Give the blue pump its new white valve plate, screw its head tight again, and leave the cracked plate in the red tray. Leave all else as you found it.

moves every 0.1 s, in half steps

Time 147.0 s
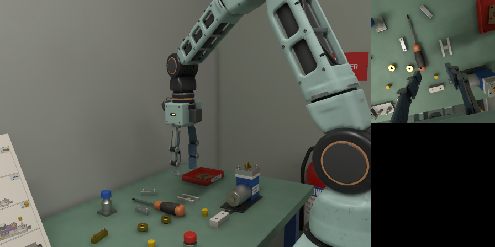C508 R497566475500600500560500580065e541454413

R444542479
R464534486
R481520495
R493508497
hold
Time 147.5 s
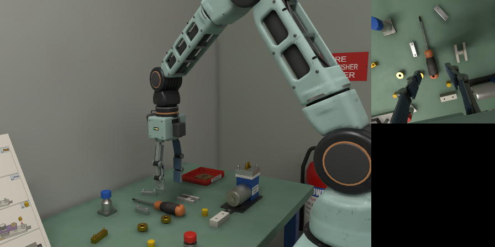C508 R488573471500600500560500580065e535457415

hold
hold
R501510498500500500487
R502520494
R504536491500502500500
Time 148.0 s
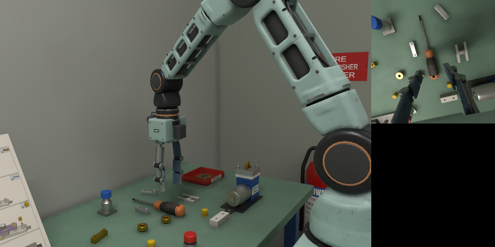C508 R488575471500600500560500580053e535457415

R504548489500504500500
R503552493500504500500
R502548494
R501540498
R500532500
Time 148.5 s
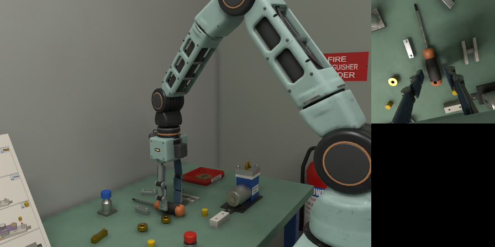C508 R488587469500600500562500579052e531461418

R502522501
R502514501
R500506500
hold
R500500500500500500475
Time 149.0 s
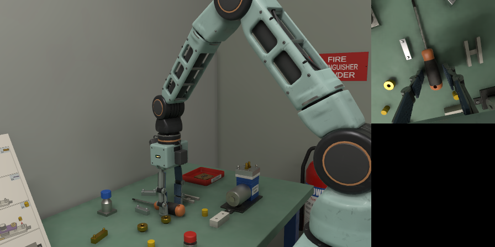C508 R488591469500600500562500579052e529462420

hold
hold
hold
hold
hold
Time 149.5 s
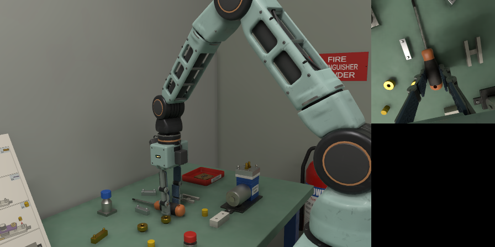C508 R489591469500600500562500579032e529462420

R500498500500500500492
hold
hold
hold
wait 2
R498486499
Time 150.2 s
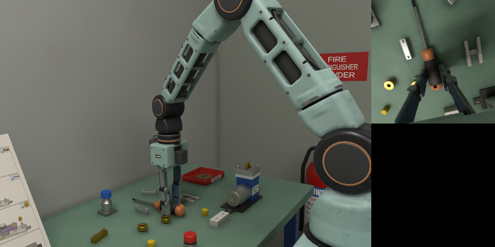C508 R489591469500600500562500579032e530462420

R498470499500498500500
R498446499499484497500
R499426497498470495500
R495416496497454490500
R493418495496442483500
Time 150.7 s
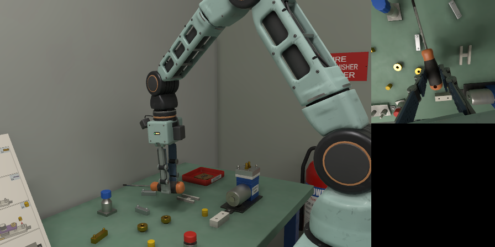C508 R488573468505600499538499593032e535458415

R493432495497438475500
R493446495497440469500
R491456495498440465500
R491462495500442461500
R494464493507446458500
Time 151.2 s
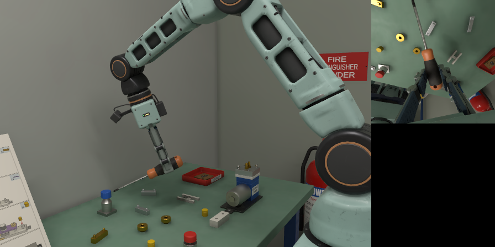C508 R486559467535593509481498598032e528461414

R493462495513446456500
R491462495519450456500
R491462496523452455500
R491466496529456453500
R491472496531460452500
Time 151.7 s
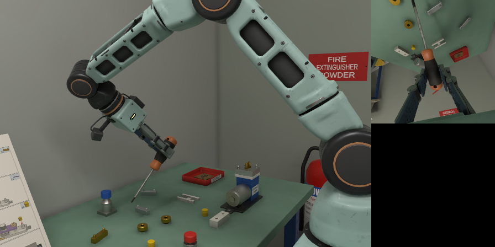C508 R484550466557570544441497581032e517465405

R493484497536468451500
R493494497541474454500
R491504496544478457500
R493514497545484459500
R494526498539492466500
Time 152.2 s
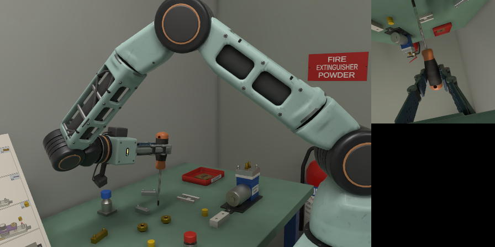C508 R482549466563519576423499564032e500478394

R494534498532496472500
R496530499524498481500
R499520497515498489500
R503508499506500496500
hold
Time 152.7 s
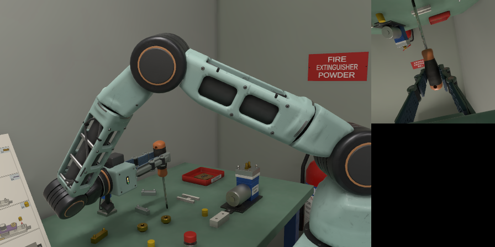C508 R481556465562493578422500562032e490494391

R500500500
hold
R500502500
R502506501
R500508500
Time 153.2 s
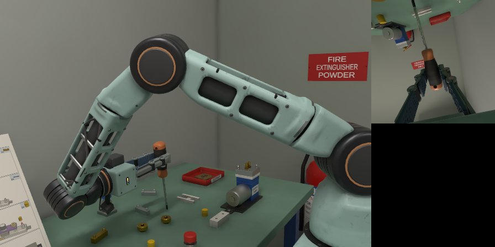C508 R481556466562493578422500562032e490494392

R500510500
R500512500
R500512500
R500512500
R500500500
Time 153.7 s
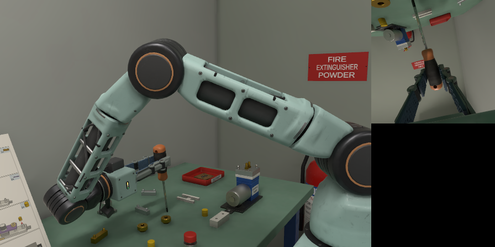C508 R481558465562493578422499562032e489496392

hold
hold
R500500500
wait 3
R501506503
R501508503
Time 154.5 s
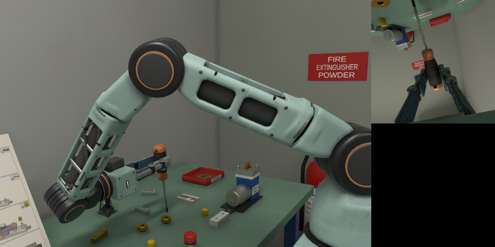C508 R481558466562493578422500562032e489496392

hold
R501508503497500501500
R501508503486500510500
R501508503476500519500
R500508500470500523500
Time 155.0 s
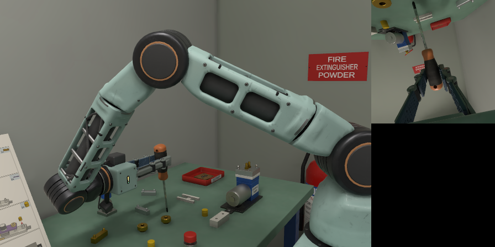C508 R481558466562500578422499562032e492491393

R498510499465500523500
R500510500465500523500
R500512500465500525500
R500512500465500525500
R500512500465500523500
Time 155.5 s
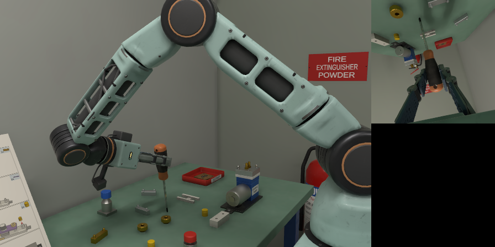C508 R481557466557537573422499562032e504475397

R501512503465500523500
R501512503465500523504
R499512502465500525500
R502514501467500524500
R502514501467500524500
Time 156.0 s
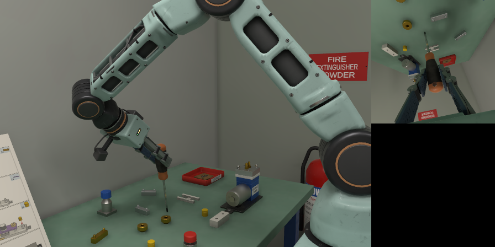C508 R481557467547564560422500562031e519463403

R502514501467500524500
R503514503467500526500
R503516503467500524500
R503516503467500524500
R501516503465500523500
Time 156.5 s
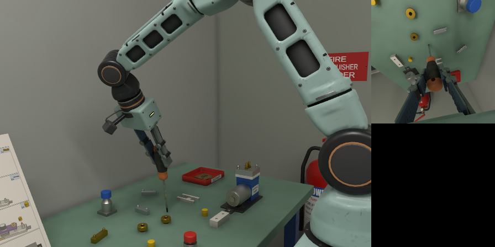C508 R482556467528588537422499562031e532456407

R503518503467500524500
R505518504467500524500
R503518503470500523500
R503518503474500518500
R502518501483500511500
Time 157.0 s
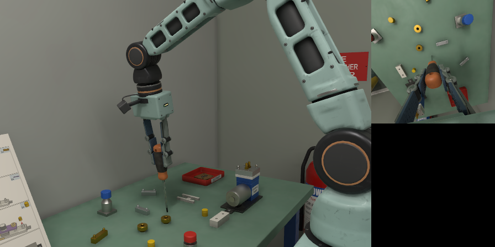C508 R482556468511598515422499562031e541454412

hold
hold
R502518501498502499490
R502518501
hold
